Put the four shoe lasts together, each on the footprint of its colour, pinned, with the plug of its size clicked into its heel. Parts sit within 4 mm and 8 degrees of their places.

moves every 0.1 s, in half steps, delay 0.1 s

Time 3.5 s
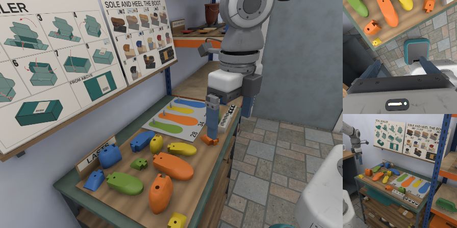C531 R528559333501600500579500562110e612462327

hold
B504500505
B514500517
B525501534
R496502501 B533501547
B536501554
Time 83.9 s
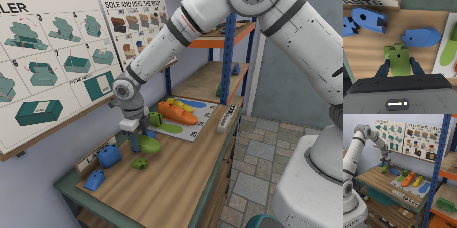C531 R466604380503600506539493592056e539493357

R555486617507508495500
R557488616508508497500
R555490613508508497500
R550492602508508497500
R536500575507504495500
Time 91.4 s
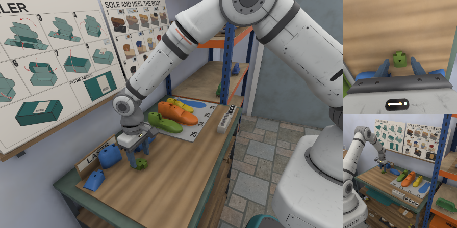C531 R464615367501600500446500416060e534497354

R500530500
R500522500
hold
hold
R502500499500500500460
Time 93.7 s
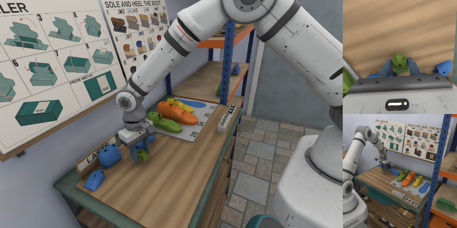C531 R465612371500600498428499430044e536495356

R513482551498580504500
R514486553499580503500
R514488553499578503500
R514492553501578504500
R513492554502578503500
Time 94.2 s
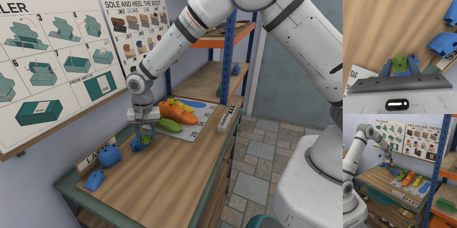C531 R469606385495600499400495497044e542491362

R513490554502580503500
R514490553503580505500
R516492555503580505500
R516490555502578503500
R516492555504578502500
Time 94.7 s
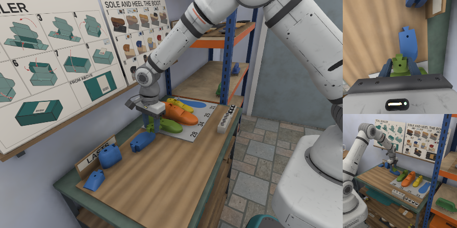C531 R473604402493600507430491571044e545490368

R517492554506580501500
R517492554506580501500
R517492554506580501500
R517492554504580499500
R516496552504578499500
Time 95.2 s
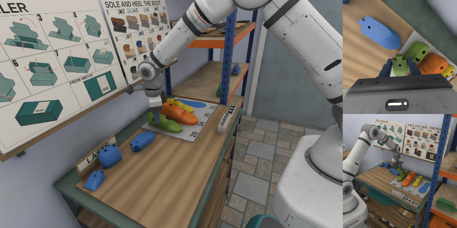C531 R477602415499599514490486599044e546491372

R517500549504574499500
R514506539504558499500
R510510525503538501500
R505506511501518502500
R501502502500506500500
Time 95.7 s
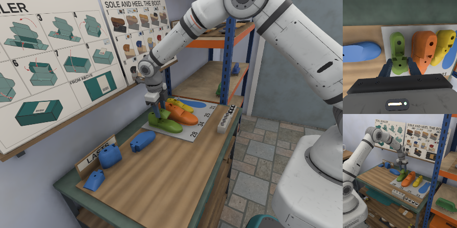C531 R480603426508599515546483587044e544496378

hold
hold
R502502499
R502506499
R499506498
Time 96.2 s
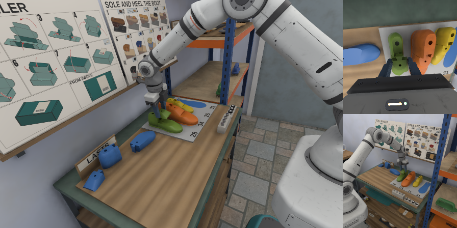C531 R481604427509599515548483586044e544496378

R498504497
R498502497
R498504497498500501500
R497506499493500505500
R500506500486500507500
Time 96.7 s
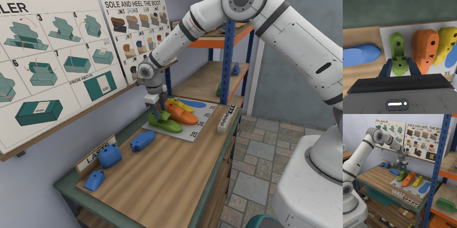C531 R480605426509599514548483586044e543497378

R501506502482500510500
R501508502482500510500
R501508502487500509500
R500508500493500505500
R502516499
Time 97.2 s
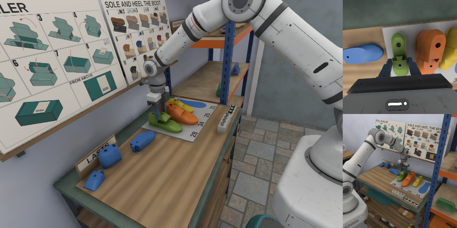C531 R480607426501600500549499587044e545498383

R502526499
R500524500
R500514500
hold
hold
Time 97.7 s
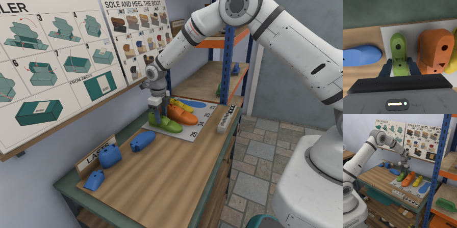C531 R480612426500600500549500587044e544500384

R500500500
hold
R500500500500500500510
hold
hold
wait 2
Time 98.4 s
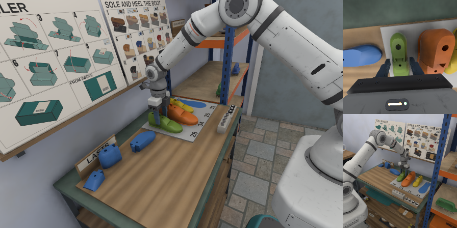C531 R480612426500600500549500587054e543500384

hold
R502482499
R502464499
R498452497
R489450488501502502524
R467460459502506506500
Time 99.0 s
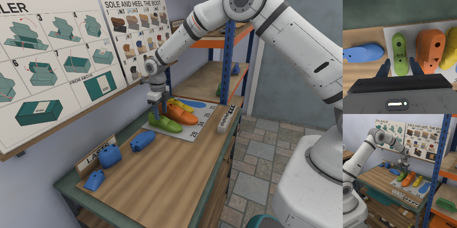C531 R480605426500600500549500587054e545497382

R447474432505508511500
R430486412509510513500
R422492403510512515500
R420496400510512515500
R420498400510512515500
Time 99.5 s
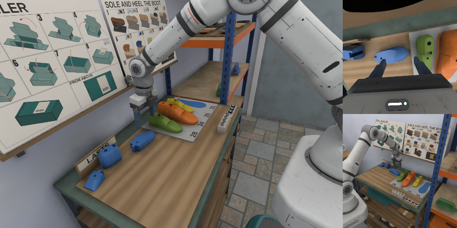C531 R463599405490599507557500582078e543493370

R420498400510512515500
R421500399510512515500
R425504404510512515500
R431506414509510513500
R450510437507506510500
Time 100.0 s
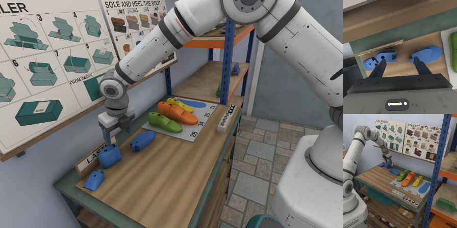C531 R442600378479596519566500575078e535496354

R470512463505504507500
R487510485
hold
hold
hold
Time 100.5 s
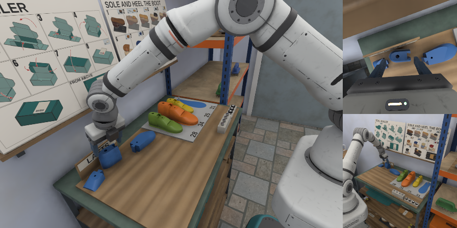C531 R436602371476594523568500574078e531500348

hold
R493508505
R487520509
R487546509
R491564504
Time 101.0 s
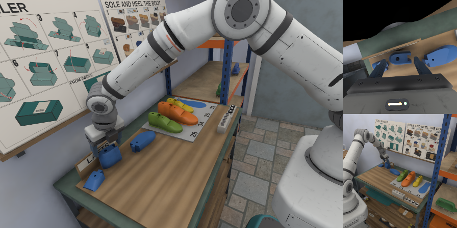C531 R434605372476594522568500574078e529502349

R497560499
R500544500
R500532500
R500526500
R502514499
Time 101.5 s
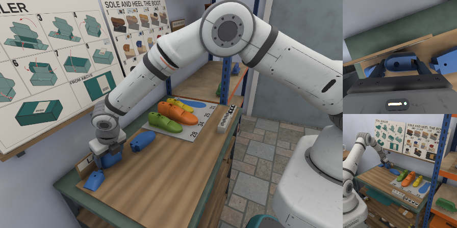C531 R434619373476594522568500574078e524510350

hold
hold
R500500500500500500460
R500500500500500500460
R500500500500500500460
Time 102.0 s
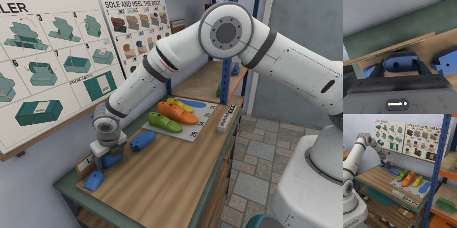C531 R434620373476594522568500574075e524511350

R500498500500500500460
R500498500500500500490
R500498500500500500490
R500498500500500500490
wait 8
R502486499
R506474498501502502500
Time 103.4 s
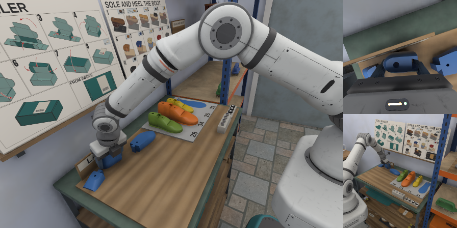C531 R434620373476594522568500574072e524511350

R527466494501512502500
R548470489502524499500
R563482486501532497500
R566500487501534497500
R549512491502524499500
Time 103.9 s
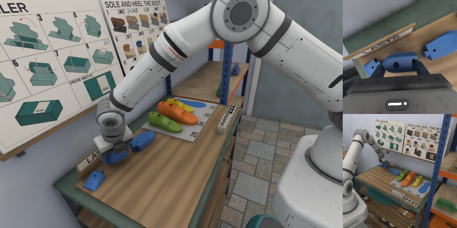C531 R443613370480594527578499562072e529502347

R527514494500514500500
R511510498
hold
hold
hold
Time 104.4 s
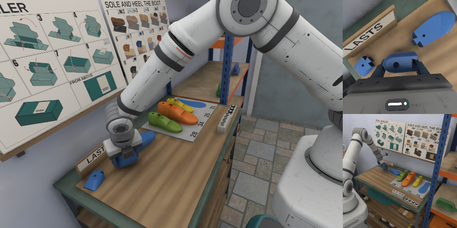C531 R450616369484594529586499552072e530500346

R500508500
R500516500502500499500
R500518500
R500512500
R500504500
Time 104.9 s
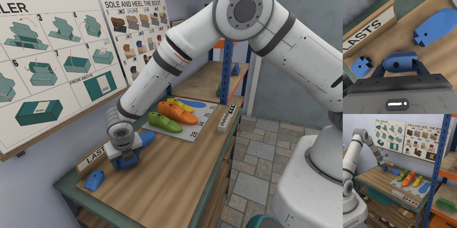C531 R450620369484594530586498552072e529502346

hold
hold
R500502500500500500510
hold
hold
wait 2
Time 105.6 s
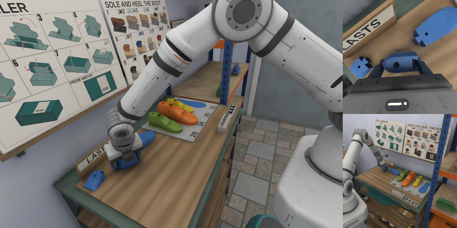C531 R450620369484594530586498552082e529502346

hold
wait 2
R500482500
R500460500
R502430499
R502414499500500500482
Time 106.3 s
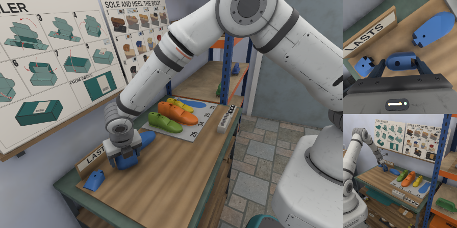C531 R450614369484594530586498552082e530500346

R500426500
R500452500499494498500
R498478501496472498500
R499492503495450496500
R501498502494434495500
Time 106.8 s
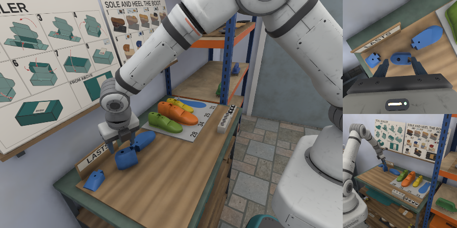C531 R450600369481595525577499563064e537492346

R501502502493426493500
R503502501494422492500
R504500502496422491500
R504500502498420489500
R505502504499420488500
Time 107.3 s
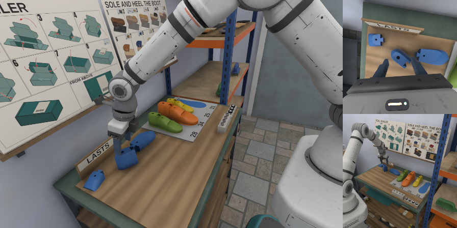C531 R450600370478597505519500598064e540491352

R507502503500420490500
R507502503500424490500
R505502504502438492500
R502506503503454493500
R503504501502476496500
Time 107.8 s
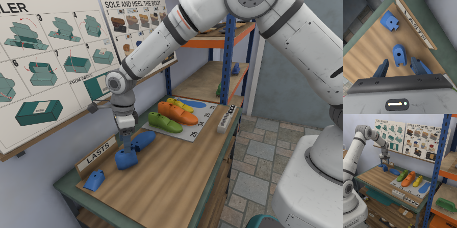C531 R452601370488599493454501589064e537494356

hold
hold
hold
R500518500
R500540500
R500566500
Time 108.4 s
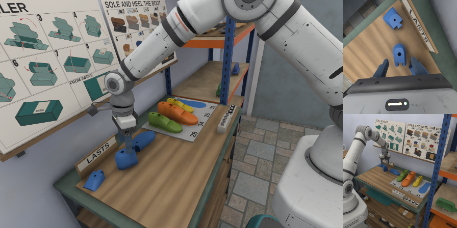C531 R452603370489599492449501586064e536496357

R500580500
R500566500
R500540500
R500516500
hold
